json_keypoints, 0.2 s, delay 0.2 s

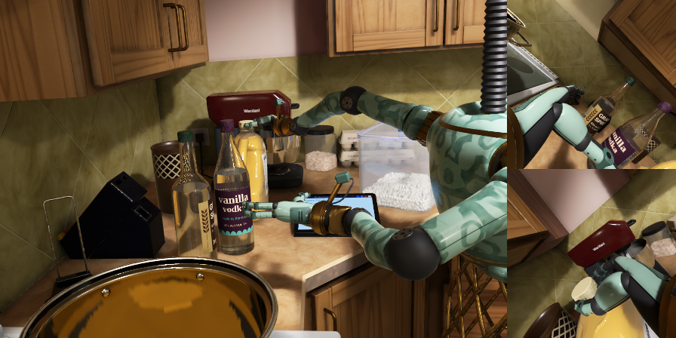R 484 -654 1197, 95 -30 -10, -30 -95 0, 28, tips 13 13 105, 12 72 106, 5 36 62. L 455 -120 1121, 31 -95 0, -95 -31 0, 81, tips 13 31 89, 18 -110 90, 4 -110 91. Camera 514 840 1448, -2 -97 -26, -100 4 -7
{"right": {"points": [370.4, -618.3, 1209.3, 491.5, -631.0, 1196.9, 477.0, -677.0, 1196.8], "thumb": [12.7, 13.3, 104.6], "index": [12.3, 72.1, 105.5], "middle": [5.3, 36.2, 62.1]}, "left": {"points": [418.3, -6.0, 1120.7, 407.1, -135.6, 1120.8, 502.9, -104.8, 1120.8], "thumb": [12.9, 31.5, 89.2], "index": [17.7, -109.8, 89.9], "middle": [3.6, -110.4, 91.0]}}

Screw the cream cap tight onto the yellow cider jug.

{"right": {"points": [386.3, -588.9, 1211.0, 498.5, -635.1, 1198.7, 474.8, -671.9, 1198.6], "thumb": [12.8, 19.3, 104.6], "index": [12.3, 73.0, 105.5], "middle": [5.3, 36.2, 62.2]}, "left": {"points": [418.7, -6.3, 1120.7, 407.6, -136.0, 1120.5, 503.4, -105.2, 1120.6], "thumb": [13.0, 31.6, 89.3], "index": [17.6, -110.1, 89.3], "middle": [3.7, -110.7, 91.6]}}
